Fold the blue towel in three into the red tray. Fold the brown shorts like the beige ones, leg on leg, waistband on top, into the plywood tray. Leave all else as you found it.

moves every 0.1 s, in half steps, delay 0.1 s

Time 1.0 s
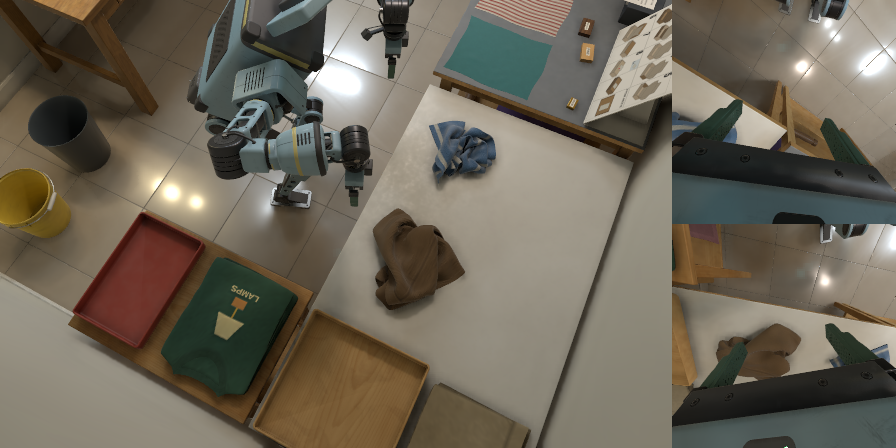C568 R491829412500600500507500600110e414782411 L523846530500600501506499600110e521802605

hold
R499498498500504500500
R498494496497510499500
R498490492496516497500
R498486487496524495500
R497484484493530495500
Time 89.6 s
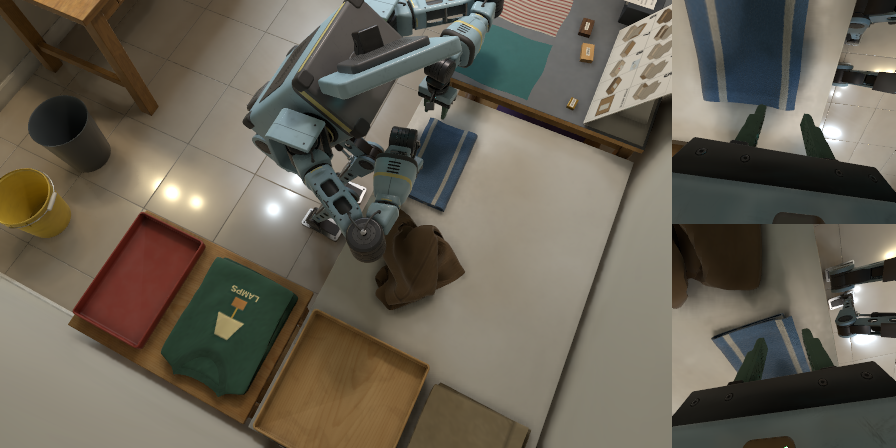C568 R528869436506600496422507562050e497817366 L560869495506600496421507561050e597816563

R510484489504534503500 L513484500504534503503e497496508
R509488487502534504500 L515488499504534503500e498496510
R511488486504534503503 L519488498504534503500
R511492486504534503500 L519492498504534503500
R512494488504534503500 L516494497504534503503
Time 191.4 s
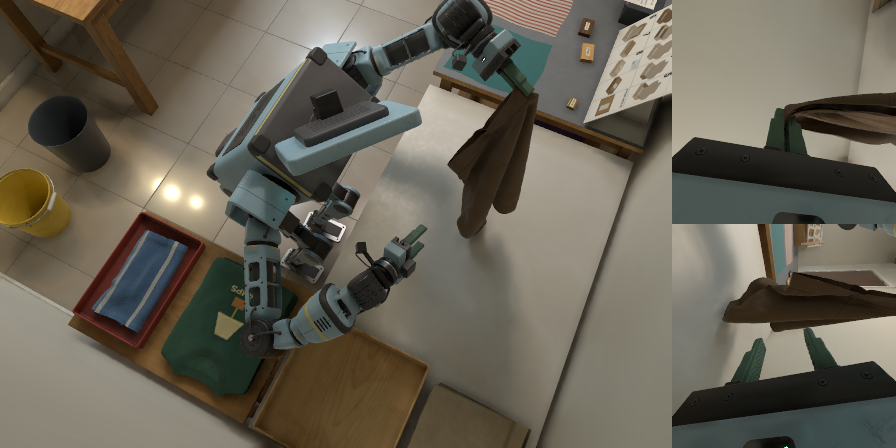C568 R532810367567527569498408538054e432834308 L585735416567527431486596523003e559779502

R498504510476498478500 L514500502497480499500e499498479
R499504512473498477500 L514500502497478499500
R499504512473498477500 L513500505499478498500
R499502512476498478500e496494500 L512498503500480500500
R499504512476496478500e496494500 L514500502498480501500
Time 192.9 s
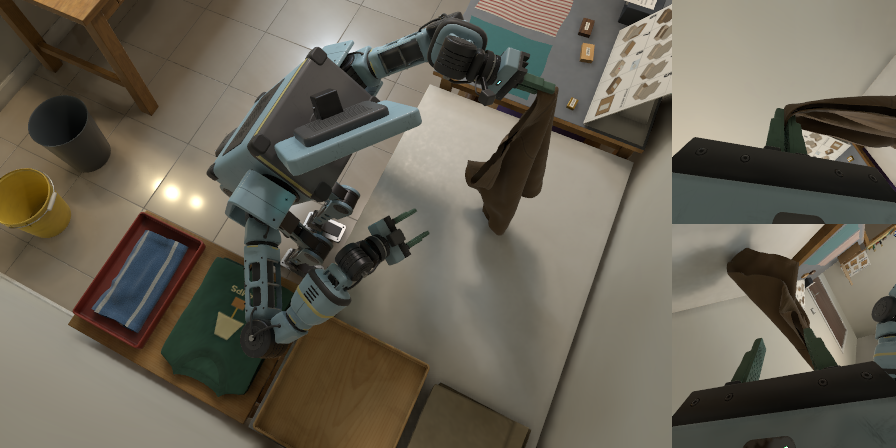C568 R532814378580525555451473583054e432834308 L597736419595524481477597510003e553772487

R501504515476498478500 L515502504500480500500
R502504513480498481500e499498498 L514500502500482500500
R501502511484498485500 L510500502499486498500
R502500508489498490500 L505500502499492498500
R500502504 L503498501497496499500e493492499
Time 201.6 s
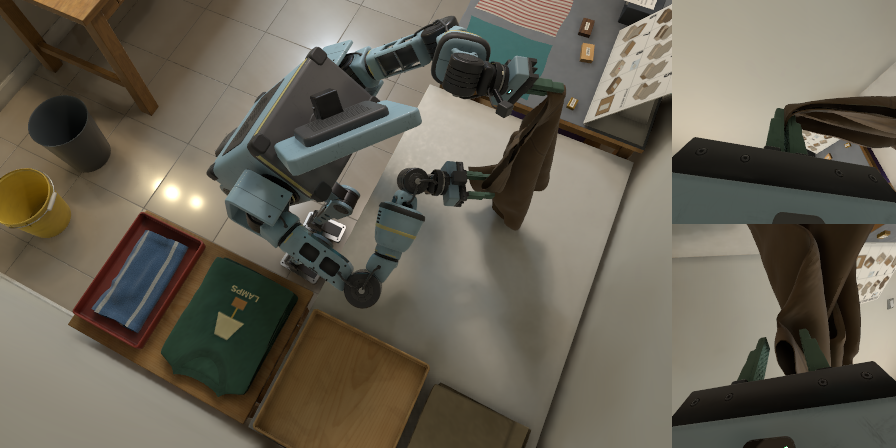C568 R583819403598521500500500600043e495837341 L601736420597524497477597506003e549769483

hold
R500500500
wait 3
R500500500500500500460
R500500500500500500460
R500500500500500500464
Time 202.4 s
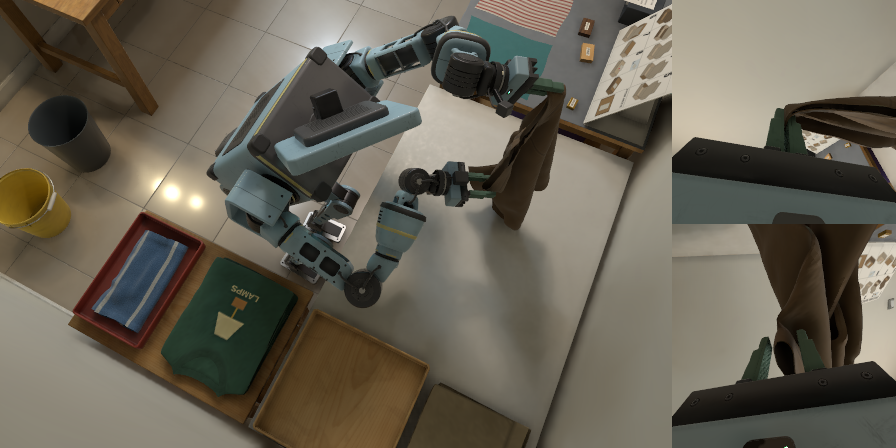C568 R583819403598520500500500600022e495837341 L601736420597524497477597506003e549769483

hold
hold
hold
hold
hold
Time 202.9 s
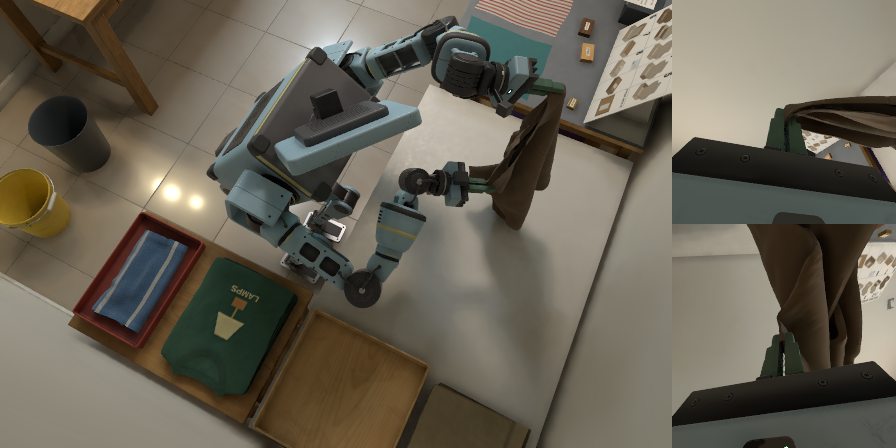C568 R583819403598520500500500600005e495837341 L601736420597524497477597506003e549769483

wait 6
R496496491495498503500 L501502502500502500500
R491490482491498504500 L501504502498504501500
R488484470486498507500 L504508503497506504500
R486480462479498508500 L505512502497508504500
R486476453476498510500e478454468 L505514502498510505500
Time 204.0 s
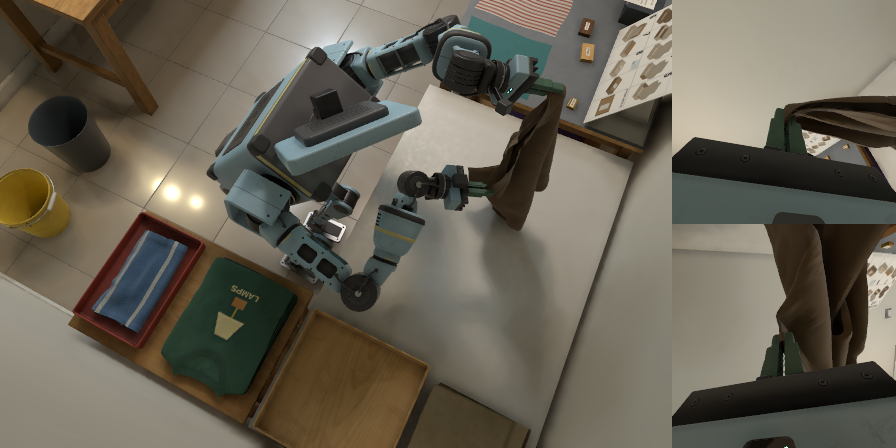C568 R580816397597525499498512599005e492832336 L602738420596525493475597506003e552771485

R485474451474498510500e476452469 L505516502498510505500
R485472451475498512500e476454474 L505516502497510504500
R486472453475498512500e475454476 L507516501497512504500
R488470452474498510500 L507516501496512506500
R489470454474498510500 L506518499496510506500
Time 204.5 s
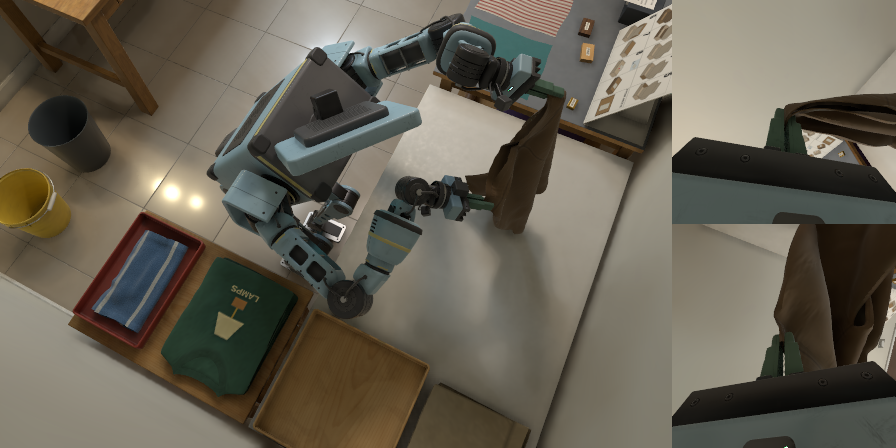C568 R577808384594534494493535593004e485820328 L604743420594530482471595506003e556775490

R489470454474498510500 L508518498498510505500
R492470455474498510500 L508518498498512505500
R492468455474498510500 L508518498498512505500
R493466459474498510500 L508520498498510505500
R495466458474498510500 L508518498498510505500
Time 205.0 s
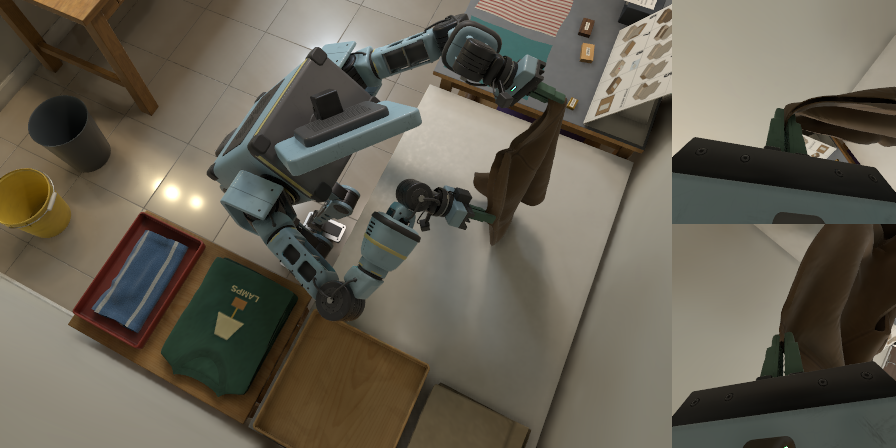C568 R574800372590541487486556581004e479810325 L606748420590534472467594508003e559779494

R496466460474498510500 L508520498500508504500
R495466462474498510500 L508520498502508504500
R497464461474498510500e485462501 L510520497502506504500
R499462461474498510500 L510522497502506504500
R499462461474498510500 L509522496503506505500
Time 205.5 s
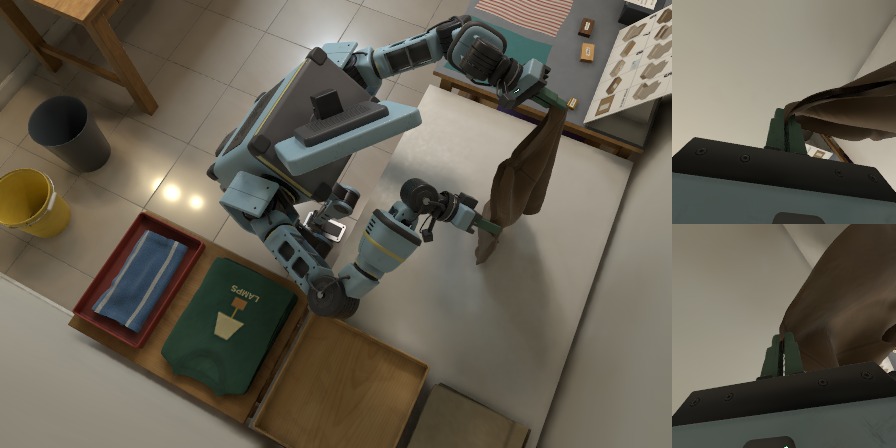C568 R573790361586546478477573564004e476800326 L608754419586538466464592512003e562783496

R501462462474498510500 L511520495503506505500
R502460463474498510500 L513522496504506503500
R502460463474498510500 L513522496504506503500
R503458465474498510500 L513522496503506505500
R505456464473498509500 L513522494503506505500
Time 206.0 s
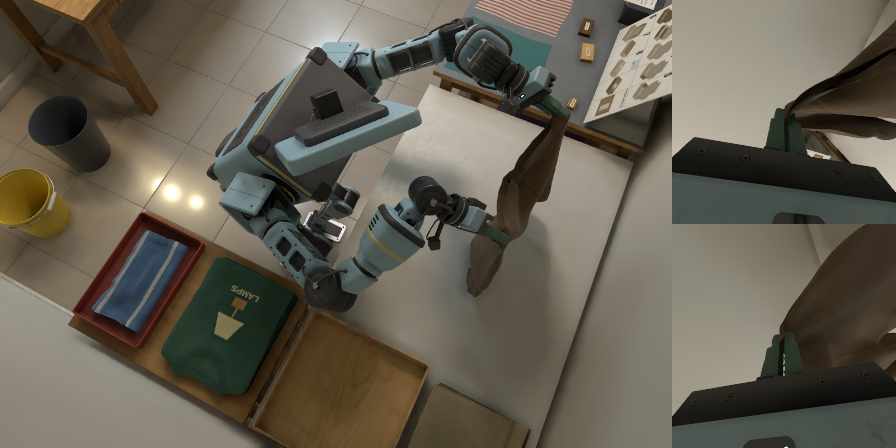C568 R574779350582548468467584544004e475792329 L612760418582543462461590517003e564787497

R507456463473498509500 L513524494504506503500
R507458468476498510500 L513522494504506503500
R507462472478498509500 L510520493502506504500
R505470478483498506500 L509516496502504504500
R504478485488498503500 L507512497
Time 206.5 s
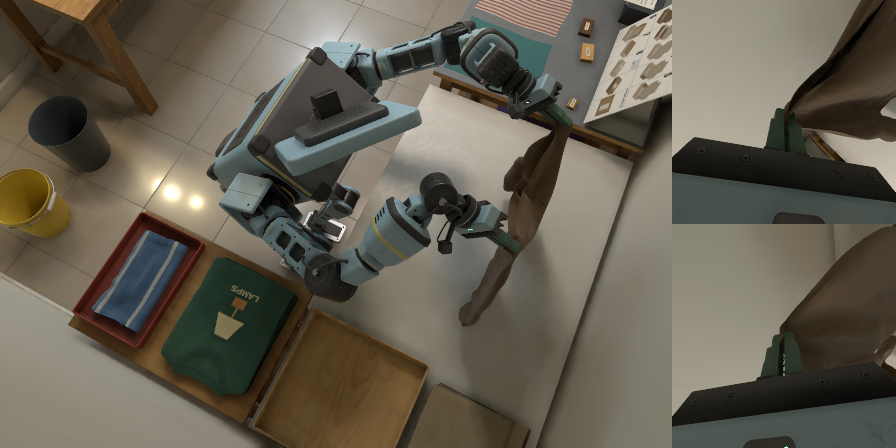C568 R576769342579547460460588525004e476786333 L615766416579546459459589521003e565789497

hold
R499496498497500499500
hold
hold
hold
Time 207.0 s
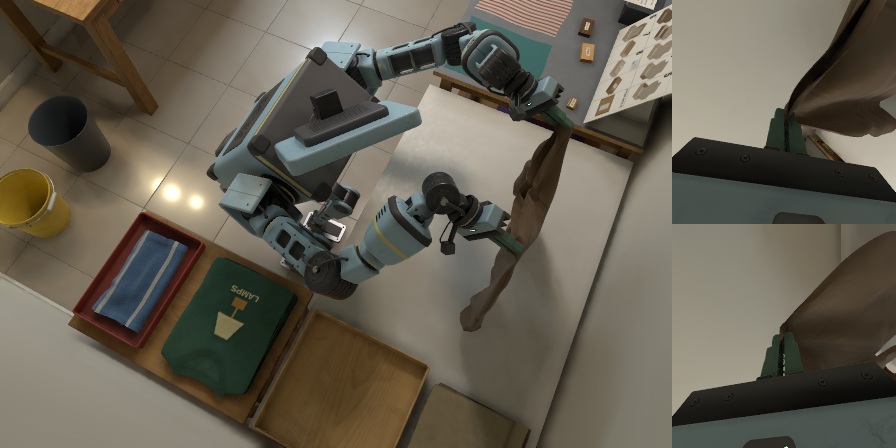C568 R576767341578547459459589522004e476785334 L616767416578547459458588521003e565790497

hold
hold
hold
hold
hold
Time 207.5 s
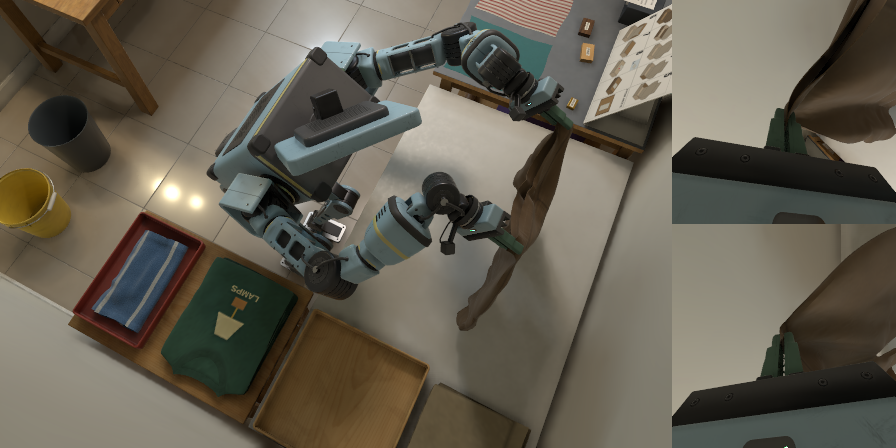C568 R576767341578547459459589522004e476785334 L616767416578547459459588521003e565790497

hold
hold
hold
hold
hold
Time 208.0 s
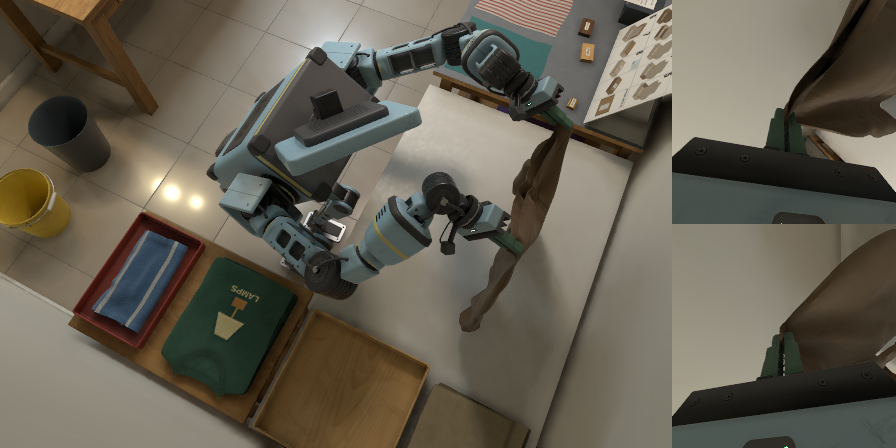C568 R576767341578547459459589522004e476785334 L616767416578547459459588521003e565790497

hold
hold
hold
hold
hold
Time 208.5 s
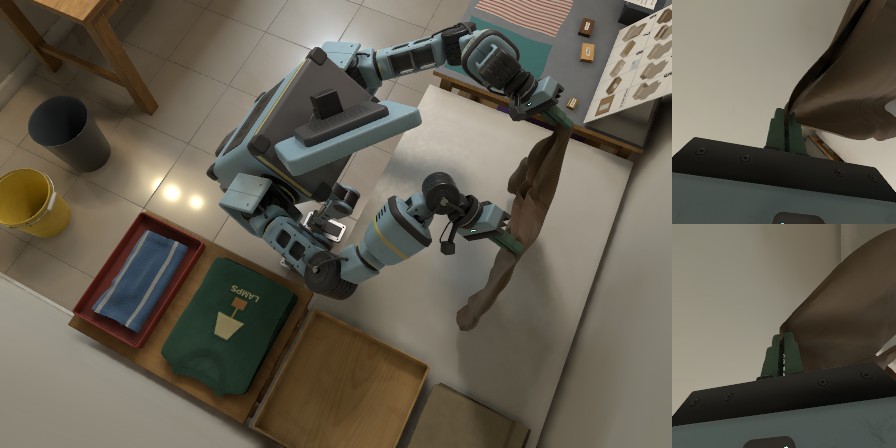C568 R576767341578547459459589522004e476785334 L616767416578547459459588521003e565790497

hold
hold
hold
hold
hold
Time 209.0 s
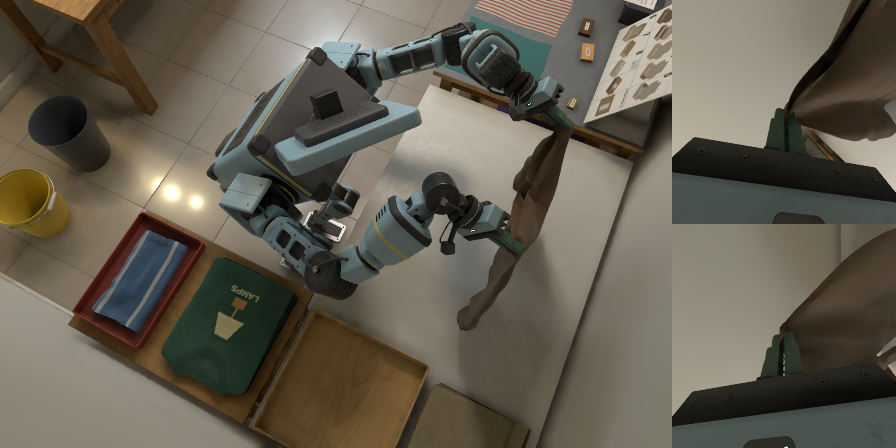C568 R576767341578547459459589522004e476785334 L616767416578547459458588521003e565790497

hold
hold
hold
hold
hold
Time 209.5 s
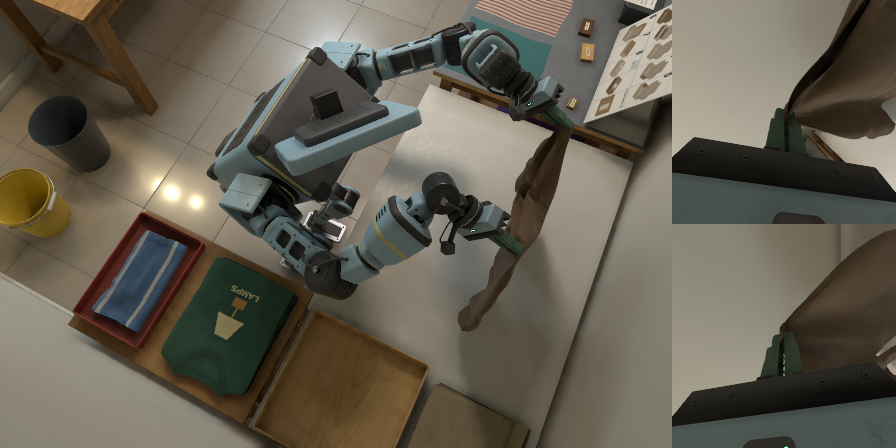C568 R576767341578547459459589522004e476785334 L616767416578547459459588521003e565790497

hold
hold
hold
hold
hold
hold
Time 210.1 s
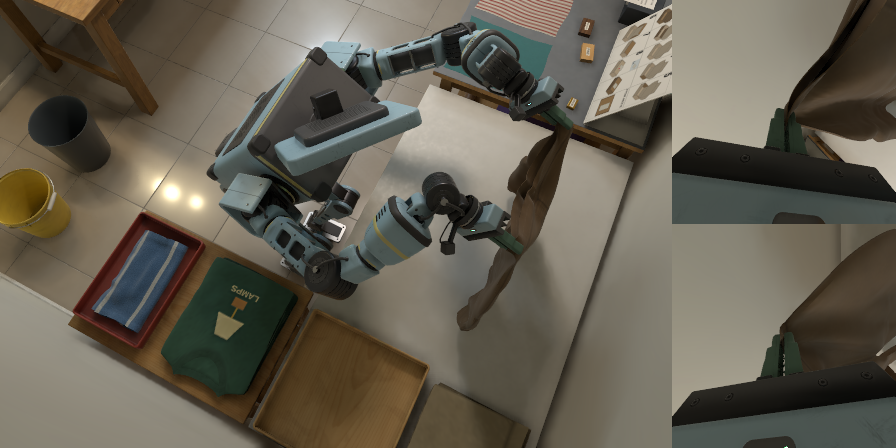C568 R576767341578547459459589522004e476785334 L616767416578547459459588521003e565790497

hold
hold
hold
hold
hold
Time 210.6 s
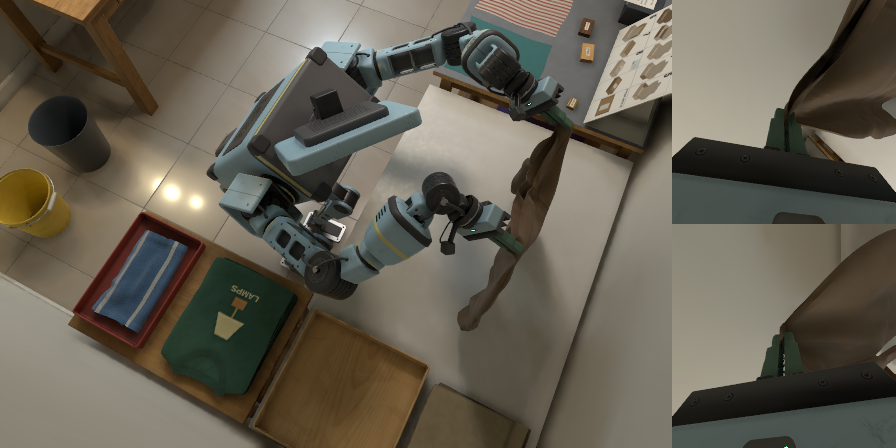C568 R576767341578547459459589522004e476785334 L616767416578547459459588521003e565790497

hold
hold
hold
hold
hold
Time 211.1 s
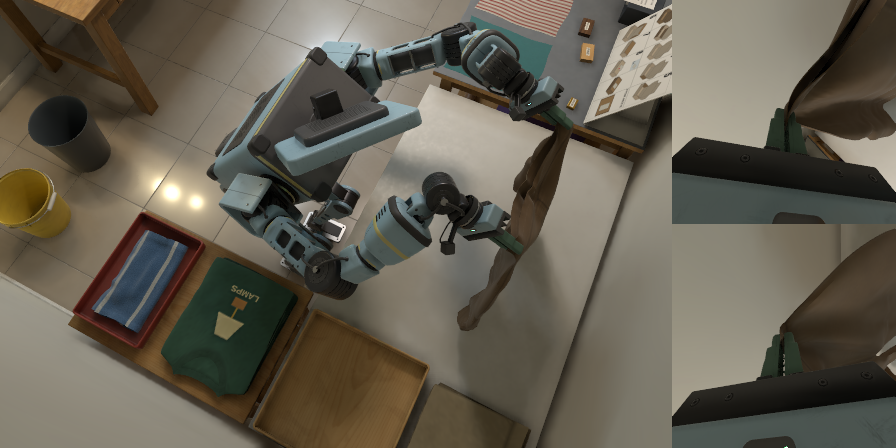C568 R576767341578547459459589522004e476785334 L616767416578547459458588521003e565790497

hold
hold
hold
hold
hold
hold
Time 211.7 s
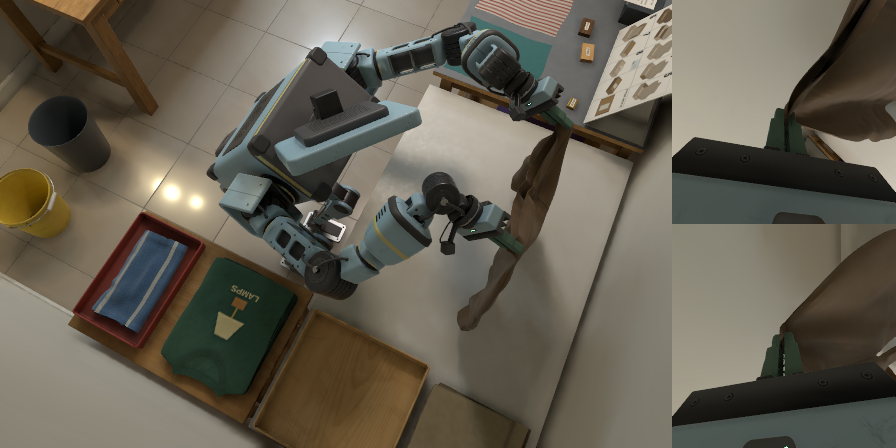C568 R576767341578547459459589522004e476785334 L616767416578547459459588521003e565790497

hold
R514500491 L514500493
R531502481499500498500 L533502486499502498500
R549508472496500495500e518504514 L551508477498502496500
R560514464495500494500 L564514471497500495500
